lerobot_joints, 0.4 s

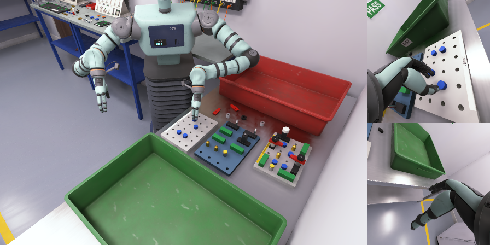R joints 37 55 -7 121 85 -117 77, 508 -292 193, 0 0 -100, 100 0 0, 81, tips 13 -10 103, 18 89 104, 3 90 105. L joints 61 51 -66 120 56 -91 102, 481 110 58, 0 0 -100, -99 14 0, 29, tips 13 -19 105, 20 -60 106, 6 -60 106. Torso joints 202. Base. Camera 1327 1 783, -74 4 -67, 8 100 -3
{"right_j1.pos": 36.9, "right_j2.pos": 54.5, "right_j3.pos": -6.8, "right_j4.pos": 120.9, "right_j5.pos": 84.7, "right_j6.pos": -116.5, "right_j7.pos": 76.8, "right_grip.pos": 100, "right_thumb_x.pos": 12.7, "right_thumb_y.pos": -10.4, "right_thumb_z.pos": 103.3, "right_index_x.pos": 17.8, "right_index_y.pos": 89.0, "right_index_z.pos": 104.3, "right_middle_x.pos": 3.4, "right_middle_y.pos": 89.6, "right_middle_z.pos": 105.3, "left_j1.pos": 60.7, "left_j2.pos": 51.0, "left_j3.pos": -66.3, "left_j4.pos": 119.5, "left_j5.pos": 56.4, "left_j6.pos": -91.4, "left_j7.pos": 102.5, "left_grip.pos": 36, "left_thumb_x.pos": 12.6, "left_thumb_y.pos": -18.6, "left_thumb_z.pos": 104.6, "left_index_x.pos": 19.9, "left_index_y.pos": -59.7, "left_index_z.pos": 105.6, "left_middle_x.pos": 5.6, "left_middle_y.pos": -60.4, "left_middle_z.pos": 105.6, "t1.pos": 202.4, "forward.pos": 0.0, "left.pos": 0.0, "turn_left.pos": 0.0}

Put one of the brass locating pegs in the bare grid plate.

{"right_j1.pos": 36.9, "right_j2.pos": 54.5, "right_j3.pos": -6.8, "right_j4.pos": 120.9, "right_j5.pos": 84.7, "right_j6.pos": -116.5, "right_j7.pos": 76.8, "right_grip.pos": 100, "right_thumb_x.pos": 12.6, "right_thumb_y.pos": -10.3, "right_thumb_z.pos": 103.3, "right_index_x.pos": 17.8, "right_index_y.pos": 89.0, "right_index_z.pos": 104.3, "right_middle_x.pos": 3.4, "right_middle_y.pos": 89.6, "right_middle_z.pos": 105.3, "left_j1.pos": 66.2, "left_j2.pos": 51.7, "left_j3.pos": -62.2, "left_j4.pos": 102.7, "left_j5.pos": 62.8, "left_j6.pos": -78.9, "left_j7.pos": 84.0, "left_grip.pos": 35, "left_thumb_x.pos": 12.6, "left_thumb_y.pos": -19.4, "left_thumb_z.pos": 104.8, "left_index_x.pos": 20.0, "left_index_y.pos": -59.2, "left_index_z.pos": 105.6, "left_middle_x.pos": 5.6, "left_middle_y.pos": -59.9, "left_middle_z.pos": 105.6, "t1.pos": 202.4, "forward.pos": -0.1, "left.pos": 0.1, "turn_left.pos": 0.0}
